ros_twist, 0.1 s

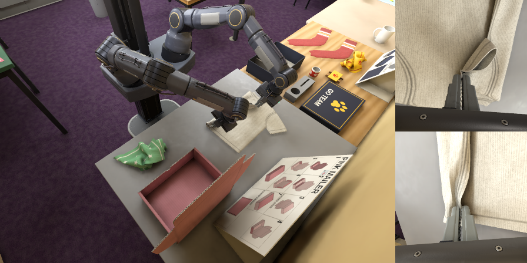R 530 -14 29, -44 0 -90, 90 0 -44, 2. L 597 226 43, -29 0 -96, -96 0 29, 2. Base. Camera 878 -477 832, -39 39 -83, 69 73 2

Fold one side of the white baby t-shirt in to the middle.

right_twist: {linear: {x: 0.012, y: 0.000, z: -0.010}, angular: {x: 0.04, y: 0.19, z: 0.00}}
right_gripper: {position: 0.005}
left_twist: {linear: {x: 0.033, y: -0.002, z: -0.042}, angular: {x: 0.03, y: 0.17, z: 0.00}}
left_gripper: {position: 0.000}
cmd_vel: {linear: {x: 0.000, y: 0.000}, angular: {z: 0.00}}
